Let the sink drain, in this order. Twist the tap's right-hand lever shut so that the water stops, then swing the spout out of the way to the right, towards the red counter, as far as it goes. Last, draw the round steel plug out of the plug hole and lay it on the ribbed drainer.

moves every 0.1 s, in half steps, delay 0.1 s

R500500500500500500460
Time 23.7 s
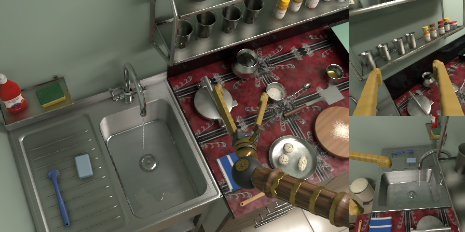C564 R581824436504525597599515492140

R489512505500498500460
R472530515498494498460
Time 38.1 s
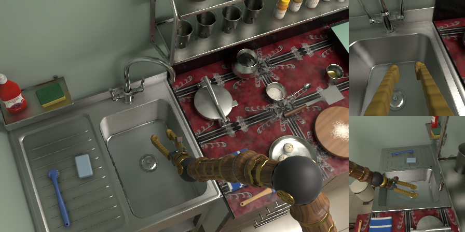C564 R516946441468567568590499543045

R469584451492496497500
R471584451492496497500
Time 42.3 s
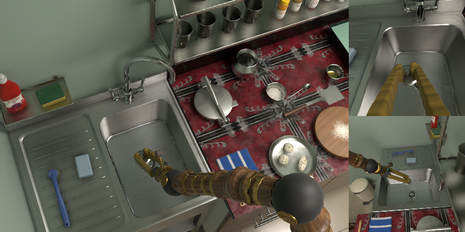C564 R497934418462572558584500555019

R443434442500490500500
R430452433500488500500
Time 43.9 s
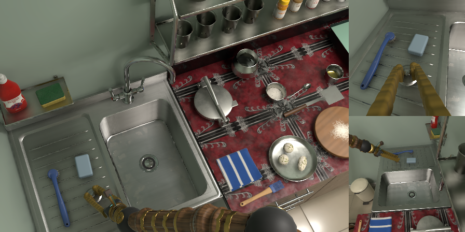C564 R451932375450572548570500572019

hold
R500510500
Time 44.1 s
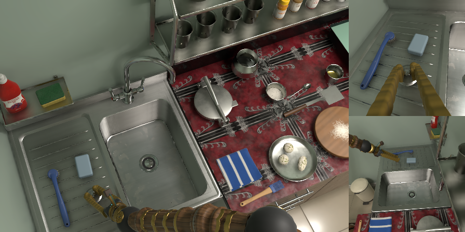C564 R451932375450572548570500572019

R500522500
R500530500
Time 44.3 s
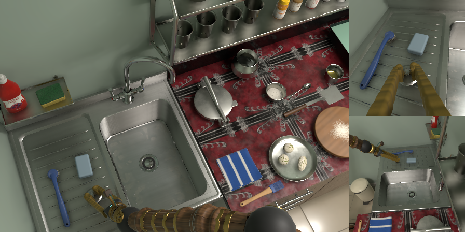C564 R451934375450572548570500572019

R500526500500500500523
R502516500
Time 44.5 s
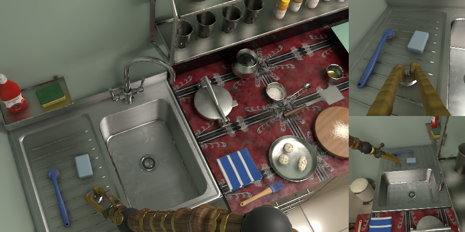C564 R451937375450572548570500572019

R502506500
R500500500
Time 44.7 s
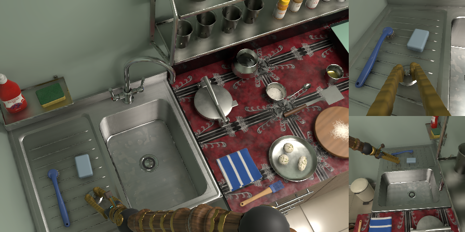C564 R451938375450572548570500572019

hold
hold
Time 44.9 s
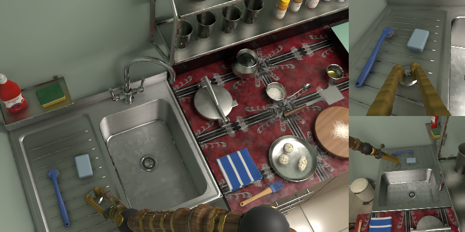C564 R451938375450572548570500572025

hold
hold
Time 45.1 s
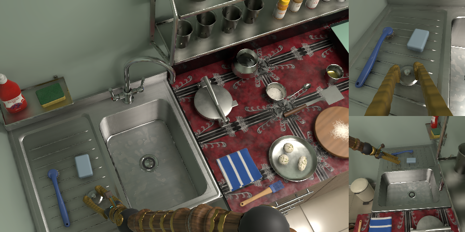C564 R451938375450572548570500572042

hold
hold
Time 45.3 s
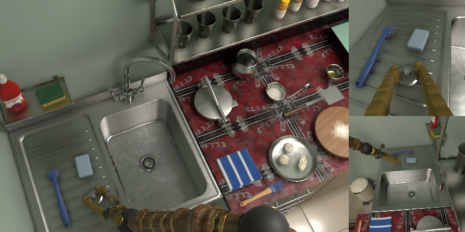C564 R451938375450572548570500572042

R502480498
R505460494502500500528
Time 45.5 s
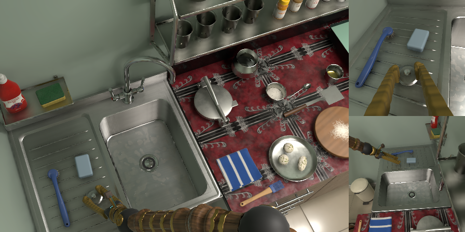C564 R451938375450572548570500572042

R509440491
R515430487
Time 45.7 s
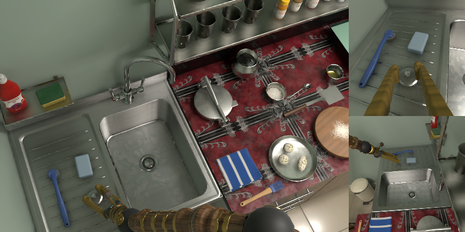C564 R451933374450572549570500572042

R522422480502500502500
R529420471504500504500
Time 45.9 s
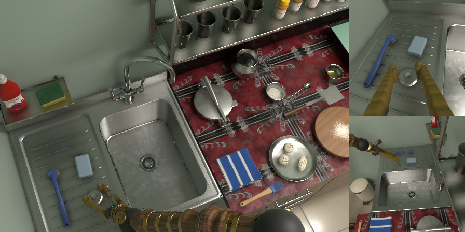C564 R453925373450571549570500572053

R533420467506500505500
R533424467506500505500
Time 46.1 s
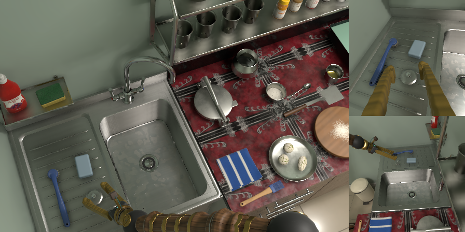C564 R457916369449570550570500572070

R527438472504500504500
R520456482
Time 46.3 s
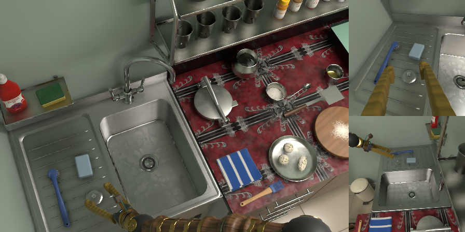C564 R460908366447567551570500572070

R511478491
R504494496500500500500
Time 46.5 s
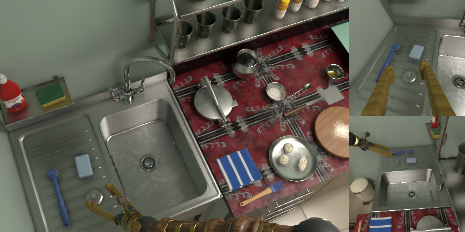C564 R462904364447567552570500572070

hold
hold
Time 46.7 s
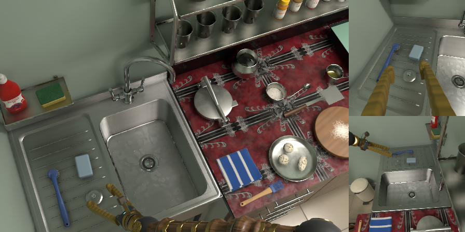C564 R462905364447567552570500572070

hold
hold
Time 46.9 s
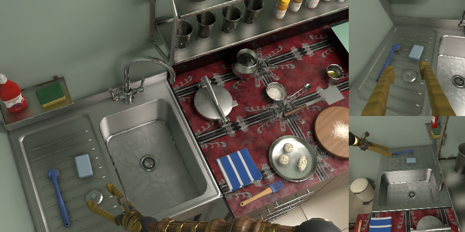C564 R462905364447567552570500572070

hold
hold
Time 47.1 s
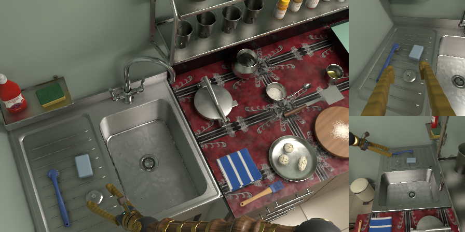C564 R462905364447567552570500572070

hold
hold
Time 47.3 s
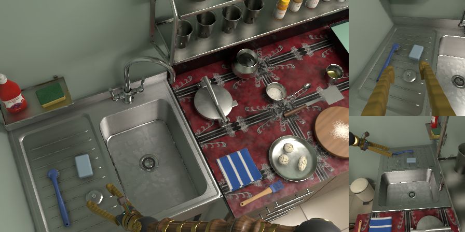C564 R462905364447567552570500572070

hold
hold
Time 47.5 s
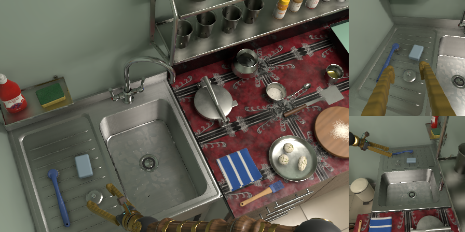C564 R462905364447567552570500572070

hold
hold
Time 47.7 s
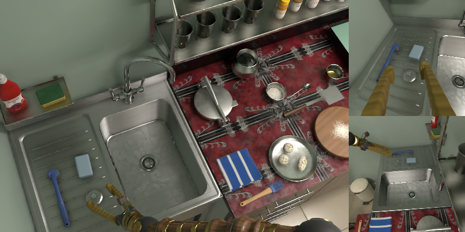C564 R462905364447567552570500572070

hold
hold
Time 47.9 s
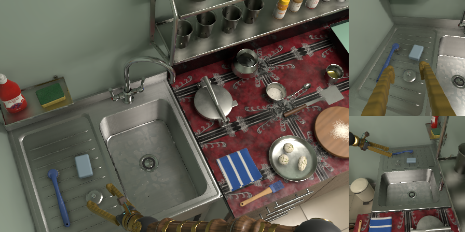C564 R462905364447567552570500572070

done
